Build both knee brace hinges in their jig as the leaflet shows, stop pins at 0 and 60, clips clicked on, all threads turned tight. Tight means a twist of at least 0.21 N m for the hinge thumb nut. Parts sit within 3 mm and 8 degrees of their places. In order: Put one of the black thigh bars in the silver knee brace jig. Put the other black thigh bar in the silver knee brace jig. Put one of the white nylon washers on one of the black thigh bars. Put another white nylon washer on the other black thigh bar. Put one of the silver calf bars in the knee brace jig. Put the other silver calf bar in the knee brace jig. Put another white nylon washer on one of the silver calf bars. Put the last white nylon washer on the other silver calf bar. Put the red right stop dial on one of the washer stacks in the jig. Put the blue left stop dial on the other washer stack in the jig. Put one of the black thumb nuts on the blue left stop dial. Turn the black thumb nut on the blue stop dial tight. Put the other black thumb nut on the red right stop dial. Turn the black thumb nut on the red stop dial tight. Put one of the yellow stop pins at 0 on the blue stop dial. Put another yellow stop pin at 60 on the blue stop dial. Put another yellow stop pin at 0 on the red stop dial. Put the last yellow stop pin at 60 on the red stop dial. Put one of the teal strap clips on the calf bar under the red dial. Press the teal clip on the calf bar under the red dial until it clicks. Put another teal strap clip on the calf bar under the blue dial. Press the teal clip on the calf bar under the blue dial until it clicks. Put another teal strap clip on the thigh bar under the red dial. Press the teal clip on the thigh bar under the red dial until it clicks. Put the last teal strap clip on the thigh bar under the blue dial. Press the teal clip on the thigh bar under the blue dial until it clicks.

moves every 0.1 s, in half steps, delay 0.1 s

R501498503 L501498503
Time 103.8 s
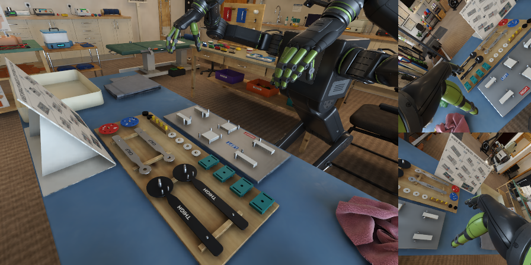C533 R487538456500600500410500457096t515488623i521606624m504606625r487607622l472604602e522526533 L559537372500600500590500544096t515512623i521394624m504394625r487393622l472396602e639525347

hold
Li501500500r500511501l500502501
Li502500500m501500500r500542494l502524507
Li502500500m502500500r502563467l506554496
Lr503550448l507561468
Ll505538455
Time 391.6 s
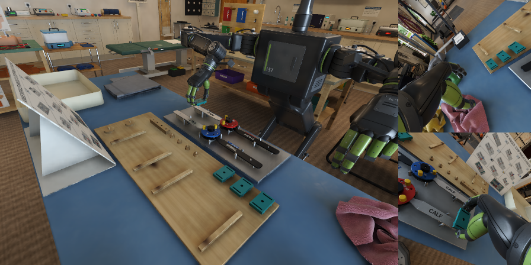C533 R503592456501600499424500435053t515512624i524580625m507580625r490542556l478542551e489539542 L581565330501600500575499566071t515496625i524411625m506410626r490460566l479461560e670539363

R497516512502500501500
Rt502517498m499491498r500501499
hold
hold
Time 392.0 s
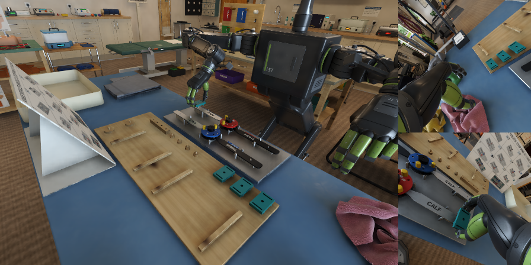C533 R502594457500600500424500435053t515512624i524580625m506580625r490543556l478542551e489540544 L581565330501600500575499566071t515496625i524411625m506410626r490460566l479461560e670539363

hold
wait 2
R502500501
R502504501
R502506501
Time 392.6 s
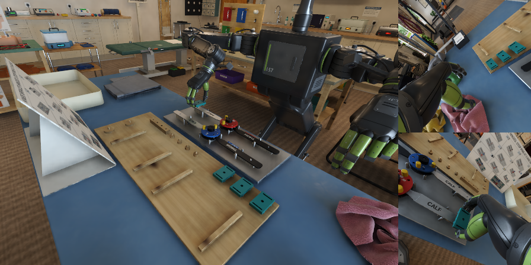C533 R502595457500600500424500435053t516512624i524580625m506580625r490543556l478542551e489540543 L581565330501600500575499566071t515496625i524411625m506410626r490460566l479461560e670539363

R502504501497500501500
R502504501
R502506501
R502508501t500517498m500492498
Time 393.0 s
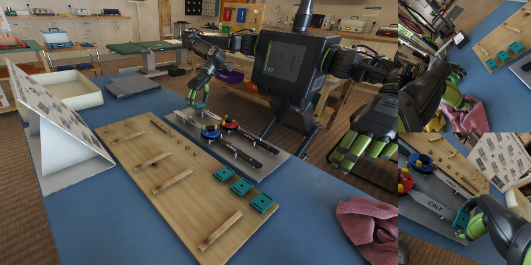C533 R503596457500600499424499435053t516512624i524580625m506580625r490543556l478542551e489541543 L581565330501600500575499566071t515496625i524411625m506410626r490460566l479461560e670539363

R499508502
R499508502
R501506503
R501504503
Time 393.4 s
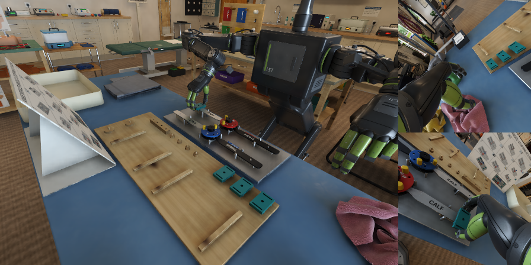C533 R503598457500600499424499435053t515512624i524580625m506580625r490543556l478542551e489542543 L581565330501600500575499566071t515496625i524411625m506410626r490460566l479461560e670539363

hold
R499498502
hold
hold
hold
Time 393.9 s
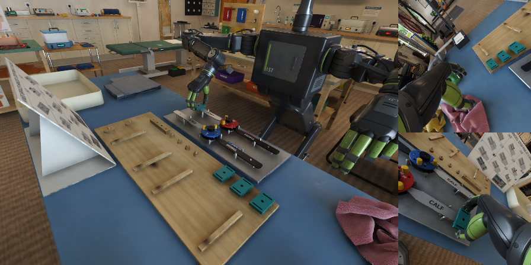C533 R503598457500600499424499435053t515512624i524580625m506580625r490543556l478542551e489542543 L581565330501600500575499566071t515496625i524411625m506410626r490460566l479461560e670539363

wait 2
Rt501515499i500492500m500493499
R501500503t500507500i500496500m500497500
Rt500499500i500501500m500501500
Rt500498500i500503500m500502500
Rt500496500i500505500m500504500
hold
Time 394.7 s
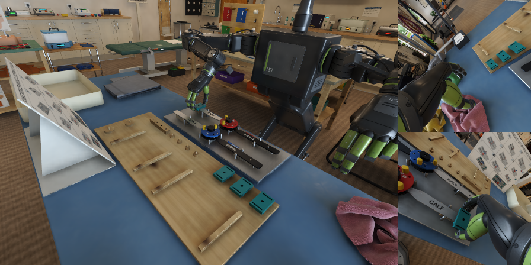C533 R503598457500600499424499435057t515510625i524582626m506582625r490543556l478542551e489542543 L581565330501600500575499566071t515496625i524411625m506410626r490460566l479461560e670539363

Rm500503500r500499501l500500501
Rr500498504l500499504
Rt501500500i500501500l501497504
R500488500r500499507l501498505
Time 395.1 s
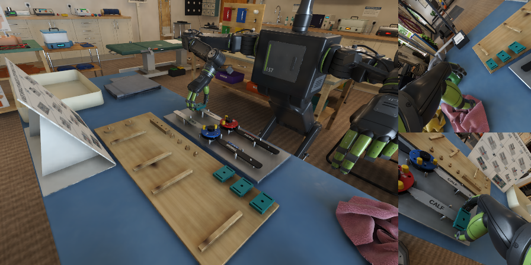C533 R503598457500600499424499435063t515507625i524585626m506585625r490541558l478541553e489542543 L581565330501600500575499566071t515496625i524411625m506410626r490460566l479461560e670539363

R500474500t500501500r500499505l500500503
R496472499r500500504l500500503
R488482491r500500502
R475492481r500500502l500500502
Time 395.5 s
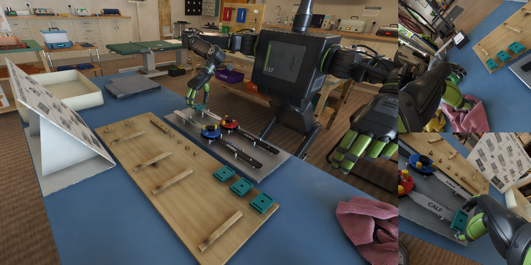C533 R502594456500600499424499435063t515508625i524586626m506585625r490541564l478539558e489540543 L581565330501600500575499566071t515496625i524411625m506410626r490460566l479461560e670539363

R466498471
R469504475l501500501
R481508484
R491506496
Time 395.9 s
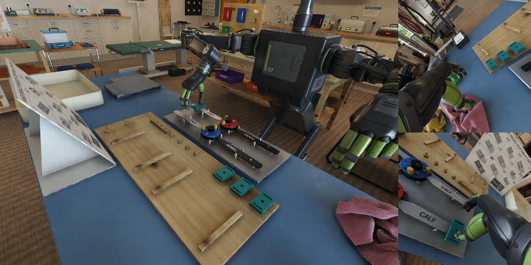C533 R496595451500600499424500435063t515508625i524586626m506585625r490540566l479539559e488540539 L581565330501600500575499566071t515496625i524411625m506410626r490460566l479461560e670539363

R497502501
hold
hold
R499504502t500503500
R499510502
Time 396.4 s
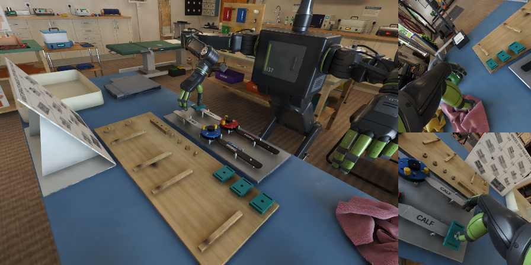C533 R495595450500600499424500435065t515506624i524586626m506585625r490540566l479539559e488540539 L581565330501600500575499566071t515496625i524411625m506410626r490460566l479461560e670539363

R501514503t500504500
R500516504
R500518504t501506500
R499520504
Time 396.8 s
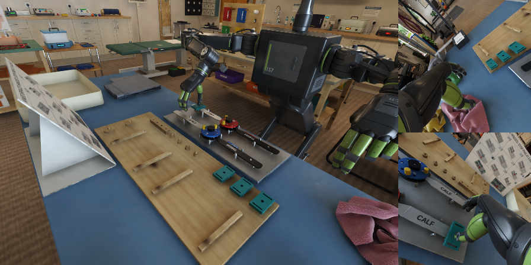C533 R495595450501600499424500435065t514505624i524586626m506585625r490540566l479539559e488541539 L581565330501600500575499566071t515496625i524411625m506410626r490460566l479461560e670539363

Rt501507500
hold
Rt502508501
hold
Rt502509501
R501512503
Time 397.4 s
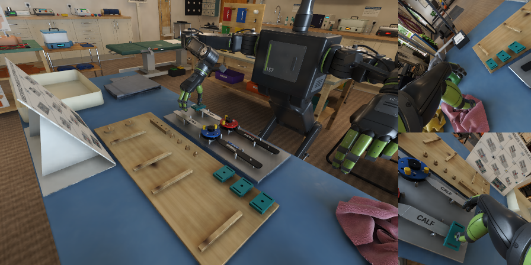C533 R495595450501600500424501435065t514505624i524586626m506585625r490540566l479539559e488541539 L581565330501600500575499566071t515496625i524411625m506410626r490460566l479461560e670539363

R503492499t503510501
R506474485t503505501i500504500m500504500
R513468458t501498500
R522476434t499492500
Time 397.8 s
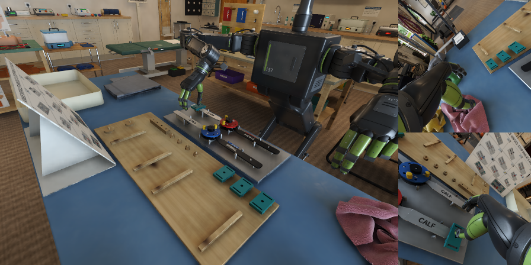C533 R496592446500600499424500435062t517511625i524589626m506588625r490540566l479539559e486539534 L581565330501600500575499566071t515496625i524411625m506410626r490460566l479461560e669539363

R529486411t499493500
R532492399499498502500m500501500
R534494395
R533496397t499499499
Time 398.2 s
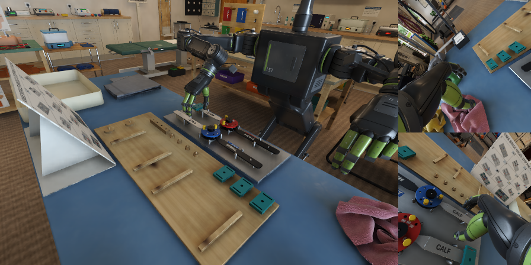C533 R502590424500600500425499434070t516505625i524590626m506590625r490540566l479539559e485539509 L581565330501600500575499566071t515496625i524411625m506410626r490460566l479461560e669539363

R533498397
R533498397
R533496397
R533496397499500502500
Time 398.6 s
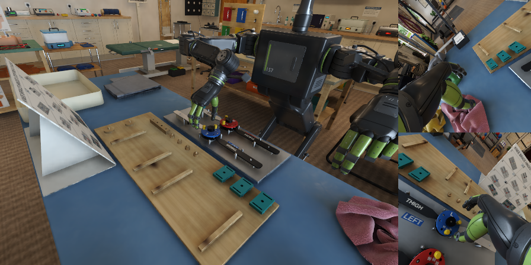C533 R509590401499600500425500434070t515504624i524590626m506590625r490540566l479539559e492539486 L581565330501600500575499566071t515496625i524411625m506410626r490460566l479461560e670539363

R533496397
R531498396
R531498396
R532502399
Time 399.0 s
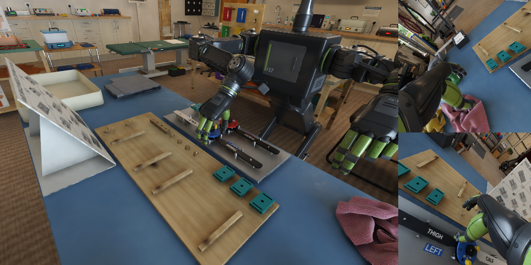C533 R516590378499600501425500434070t515504624i524590626m506590625r490540566l479539559e505539465 L581565330501600500575499566071t515496625i524411625m506410626r490460566l479461560e670539363

R531508402
R525518415
R516530439
R507534466
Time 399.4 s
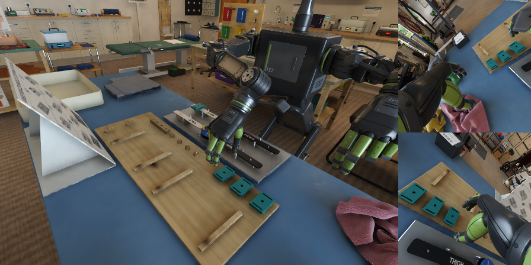C533 R521594359499600501425500434070t515504624i524590626m506590625r490540566l479539559e523541451 L581565330501600500575499566071t515496625i524411625m506410626r490460566l479461560e669539363

R500526489
R496516500
R497506503
R499500502500500500500
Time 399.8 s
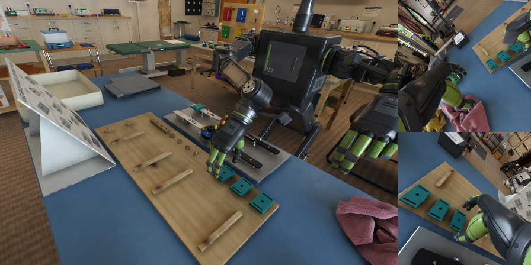C533 R521599357498600500425499434070t515504624i524590626m506590625r490540566l479539559e525544449 L581565330501600500575499566071t515496625i524411625m506410626r490460566l479461560e669539363

R501498503
hold
hold
hold
hold
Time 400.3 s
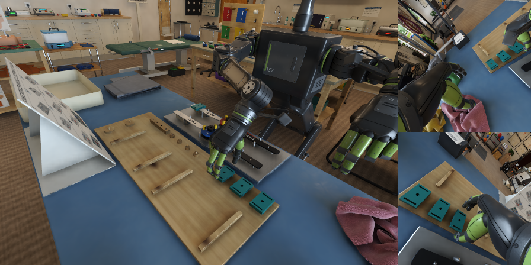C533 R521599357498600500425499434070t515504624i524590626m506590625r490540566l479539559e525544449 L581565330501600500575499566071t515496625i524411625m506410626r490460566l479461560e669539363

hold
R499504502
R497512501
R497518501501500498500
R499518504
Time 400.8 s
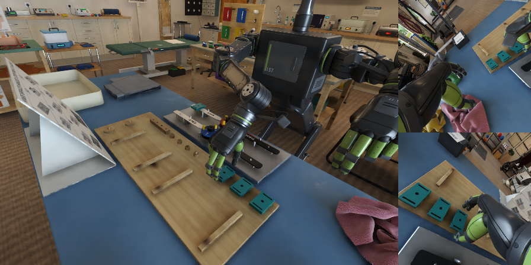C533 R521601357499600501425500434070t515504624i524590626m506590625r490540566l479539559e526545449 L581565330501600500575499566071t515496625i524411625m506410626r490460566l479461560e669539363

R499514504
R499508504
R501504503
R501500503
